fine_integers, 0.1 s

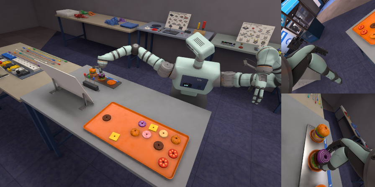R 156 -784 71, -1 0 -100, -79 -61 1, 47, tips 13 9 105, 18 69 106, 4 69 106. L 483 241 331, 0 0 -100, -100 0 0, 81, tips 13 10 103, 18 -89 104, 3 -90 105. Base. Camera 1221 -133 782, -77 -20 -61, -28 96 4
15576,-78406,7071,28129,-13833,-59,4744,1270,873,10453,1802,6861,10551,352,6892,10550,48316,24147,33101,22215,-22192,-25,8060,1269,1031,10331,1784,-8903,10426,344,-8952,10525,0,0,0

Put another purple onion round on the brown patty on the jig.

15536,-78496,6271,28134,-13829,-41,4454,1270,973,10453,1802,6761,10551,359,6805,10528,48309,24172,33105,22216,-22193,-20,8060,1269,1031,10331,1783,-8903,10426,344,-8952,10525,2,11,1
